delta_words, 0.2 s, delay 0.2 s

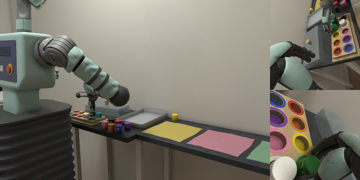R -255 387 1402, 0 100 0, -12 0 99, 45, tips 13 10 105, 17 68 106, 3 68 105. L -541 196 1549, 0 100 0, -99 0 10, 81, tips 13 10 103, 18 -89 104, 3 -90 105. Base. Camera 429, 0 18 98, 100 2 0

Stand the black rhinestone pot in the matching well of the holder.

R right 1 up 31 near 1t500500500i500500500m500500500 L right 0 tipaway 0
